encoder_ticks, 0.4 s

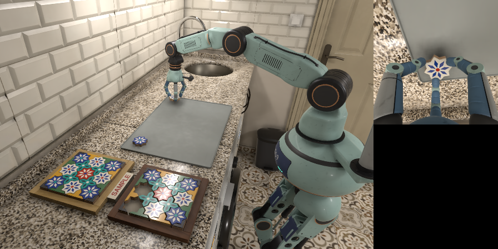R joints 39 64 43 3 69 -74, 534 -437 40, -1 0 -100, 82 57 -1, 48, tips 0 -31 146, 28 16 146, -28 16 146. Torso joints 316. Base. Camera 485 795 596, -1 -86 -51, -100 0 3
2490,2780,2537,2078,2835,1202,48,0,-31,146,28,16,146,-28,16,146,316,0,0,2048

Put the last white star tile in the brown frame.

2435,2669,2718,2076,2762,1265,33,0,-23,144,16,10,142,-16,9,142,316,0,0,2048
